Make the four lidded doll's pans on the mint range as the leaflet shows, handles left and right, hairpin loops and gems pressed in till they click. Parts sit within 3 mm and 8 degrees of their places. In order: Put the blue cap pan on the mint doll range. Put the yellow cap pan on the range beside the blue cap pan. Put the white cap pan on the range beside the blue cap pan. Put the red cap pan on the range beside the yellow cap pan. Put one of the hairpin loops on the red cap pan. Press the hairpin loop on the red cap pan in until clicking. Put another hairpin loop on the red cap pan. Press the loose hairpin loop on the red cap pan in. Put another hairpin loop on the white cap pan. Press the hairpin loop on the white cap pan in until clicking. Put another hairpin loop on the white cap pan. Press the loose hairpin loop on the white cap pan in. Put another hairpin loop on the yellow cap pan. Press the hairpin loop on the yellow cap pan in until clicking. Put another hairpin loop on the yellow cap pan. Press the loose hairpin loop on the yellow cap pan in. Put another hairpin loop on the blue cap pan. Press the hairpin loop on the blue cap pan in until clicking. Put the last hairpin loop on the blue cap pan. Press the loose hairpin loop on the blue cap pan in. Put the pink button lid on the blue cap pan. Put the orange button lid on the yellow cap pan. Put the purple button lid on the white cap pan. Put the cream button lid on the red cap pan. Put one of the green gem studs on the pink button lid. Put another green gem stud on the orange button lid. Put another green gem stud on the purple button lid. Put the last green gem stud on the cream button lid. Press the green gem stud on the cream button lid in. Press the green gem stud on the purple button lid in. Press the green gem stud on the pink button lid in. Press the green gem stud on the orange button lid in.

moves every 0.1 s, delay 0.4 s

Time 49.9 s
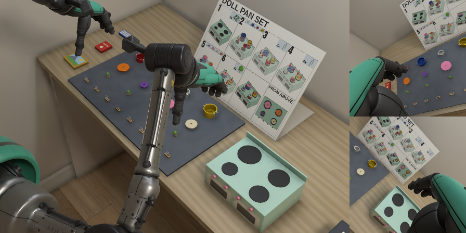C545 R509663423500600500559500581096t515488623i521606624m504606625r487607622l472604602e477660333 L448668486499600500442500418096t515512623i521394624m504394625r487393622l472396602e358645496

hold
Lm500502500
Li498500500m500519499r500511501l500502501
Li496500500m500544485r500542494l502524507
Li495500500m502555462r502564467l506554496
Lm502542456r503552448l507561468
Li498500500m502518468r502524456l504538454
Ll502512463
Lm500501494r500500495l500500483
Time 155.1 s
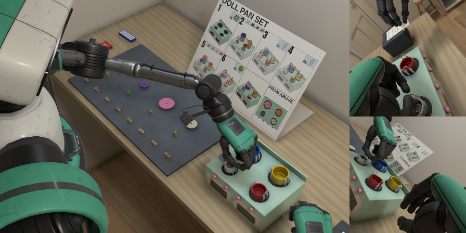C545 R568720383504587550507450586012t515533624i521560625m504561625r488561622l472563609e489702314 L539728432506599491429510570000t517461606i519445608m506456574r490460566l479461560e443684485

L500499500503503501500l500500497
L500500500503503501500m500500497r500500497
L499500501503503502500i500503499m500500497r500499498l501499498
Lr500499498l500499498
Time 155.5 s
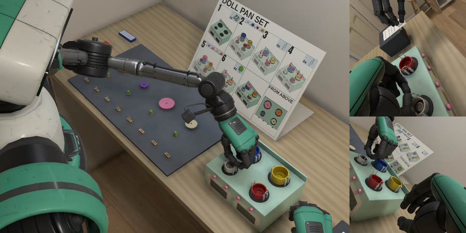C545 R568720383504587550507450586012t515533624i521560625m504561625r488561622l472563609e489702314 L539727433503600495433505574000t517459606i519448608m506456573r490460565l479461559e446683485

L500499500501502501500r500499498
Lt500498499l500500499
Lm500500499
hold
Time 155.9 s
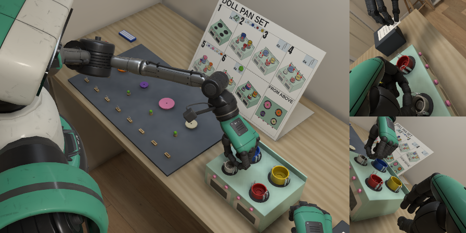C545 R568720383504587550507450586012t515533624i521560625m504561625r488561622l472563609e489702314 L539727433501600499435501576000t518460606i520448608m506456570r490459562l479460556e447682484

hold
L500502500i500502499
L500505500
L500506500t500498499i500501499
L501505501
L500506501
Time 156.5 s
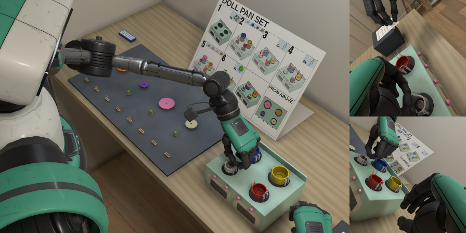C545 R568720383504587550507450586012t515533624i521560625m504561625r488561622l472563609e489702314 L539727433500600500436500577000t517460606i519449608m506456568r490459561l478460555e448682484

L500508501t500499499
L499510501
L499511502
hold
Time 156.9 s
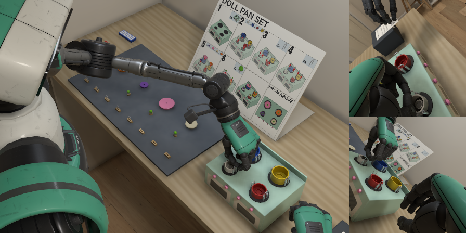C545 R568720383504587550507450586012t515533624i521560625m504561625r488561622l472563609e489702314 L539729433500600499436501577000t517460606i519449607m506456568r490459561l478460555e448682484

L498510503
Li500500502
hold
L499505502
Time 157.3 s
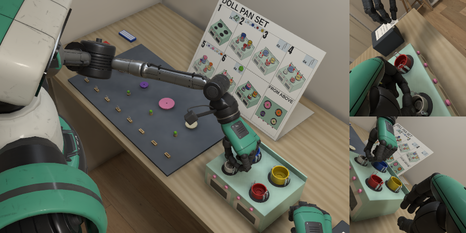C545 R568720383504587550507450586012t515533624i521560625m504561625r488561622l472563609e489702314 L540730433501600499437501577000t517460605i520449605m506456568r490459561l478460555e448683483

L498500502
L499495501t500499500
L499492500
L499493500
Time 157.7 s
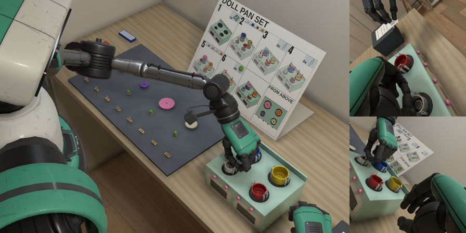C545 R568720383504587550507450586012t515533624i521560625m504561625r488561622l472563609e489702314 L539730433501600499437502577000t517460605i520449605m506456568r490459561l478460555e448683483

hold
L500499500
hold
L500499500500499500500
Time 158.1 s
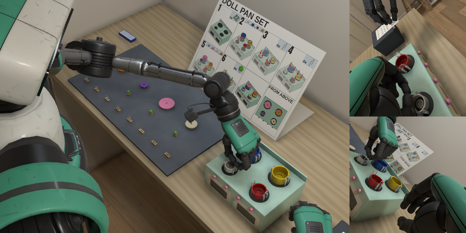C545 R568721383504587550507450586012t515533624i521560625m504561625r488561622l472563609e489702314 L539727434500600499436500577000t517460605i519448607m506456568r490459561l478460555e448682484

L500495500500497500500t501500500i500499500m500500501r500500501l501500501
L498492501500495499500t500504500i499494500m500500502r500501503l500500502
L492492506500493499500t500507501i498491500m500499504r500502503
L484495512500490500500i499492501r500501503l500500502
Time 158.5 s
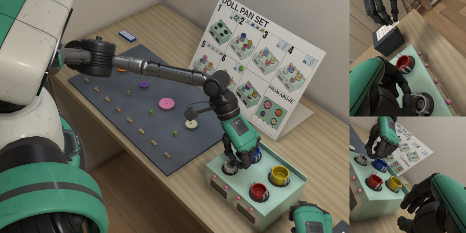C545 R568720383504587550507450586012t515533624i521560625m504561625r488561622l472563609e489702314 L539727434500600500436500577000t517460605i519448607m506456568r490459561l478460555e448682484

L476498518500486500500m500500502r500500502l500500502
L471500522500483499500m500500502
L469501525500482499500r500499502
L469502525500482500500m500500502l501501501
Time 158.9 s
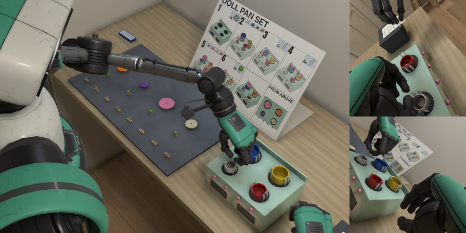C545 R568720383504587550507450586012t515533624i521560625m504561625r488561622l472563609e489702314 L537724435501600500430501571001t517465606i518441607m506456571r490460563l478460557e446681486

L469504524500482500500m500501501r500500501e462483516
L469506523500482500500
L469507523499482500500
L469509523499482500500
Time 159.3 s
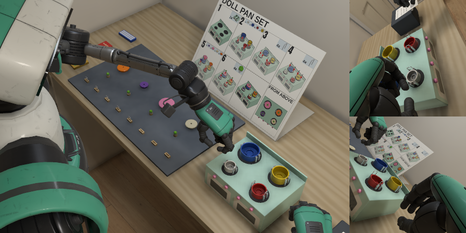C545 R568720383504587550507450586012t515533624i521560625m504561625r488561622l472563609e489702314 L523724446502600500412502548005t517467606i518439608m506456574r490460566l478460559e426678496

L469511524500483500500
L470511524500483500500
L470511523500482500500
L469511522500482500500
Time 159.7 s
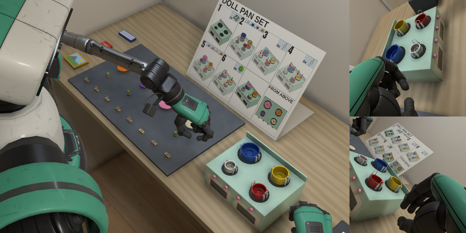C545 R568720383504587550507450586012t515533624i521560625m504561625r488561622l472563609e489702314 L511727455503600500403503526005t517468606i518439608m506457574r490460566l479461559e413672500

L469511523500482500500
L470511523500482500500
L470511523500482500500
L469511523500481500500
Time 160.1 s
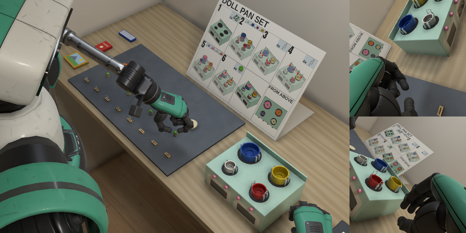C545 R568720383504587550507450586012t515533624i521560625m504561625r488561622l472563609e489702314 L498732466504600501400504499005t517468606i518439608m506457574r490460566l479461559e401661503

L469511523500481500500
L470512523500482500500
L470511523500482499500
L469511523500481500500
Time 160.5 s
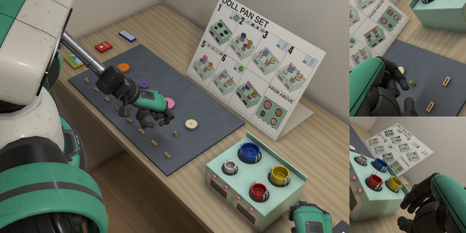C545 R568720383504587550507450586012t515533624i521560625m504561625r488561622l472563609e489702314 L485736476505600503404505473005t517468606i518439608m506457574r490460566l479461559e396647504

L471510522500482500500
L475509519500485500500
L482507514500489500500
L489504509500493500500
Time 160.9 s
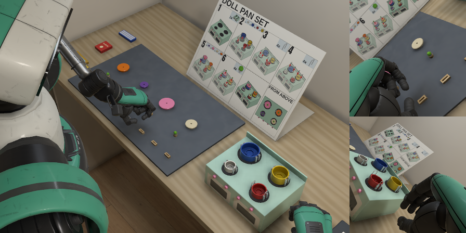C545 R568720383504587550507450586012t515533624i521560625m504561625r488561622l472563609e489702314 L470742487505600504417507444005t517468606i518439608m506457574r490460566l479461559e395636504

L494502504
hold
hold
hold
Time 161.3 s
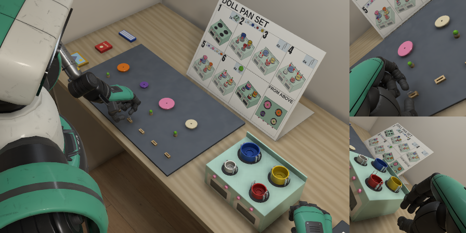C545 R568720383504587550507450586012t515533624i521560625m504561625r488561622l472563609e489702314 L463745493506600504427507432005t517468606i518439608m506457574r490460566l479461559e395634504

L503501502
L505504504
L507508507500499500500
L508511507
L505511505
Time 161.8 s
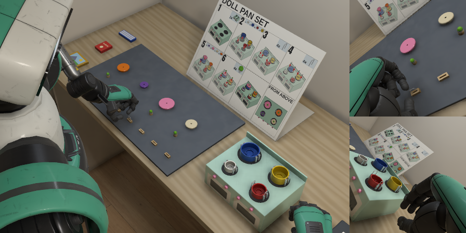C545 R568720383504587550507450586012t515533624i521560625m504561625r488561622l472563609e489702314 L462745494505600505428507431005t517468606i518439608m506457574r490460566l479461559e395634504

L501508502
L500504500
hold
hold
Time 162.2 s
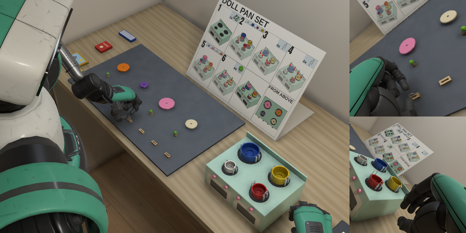C545 R568720383504587550507450586012t515533624i521560625m504561625r488561622l472563609e489702314 L464748496505600505429507430005t517468606i518439608m506457574r490460566l479461559e395638504

Lt500497500i500503500
Lt500495500i500505500
hold
Li500505500
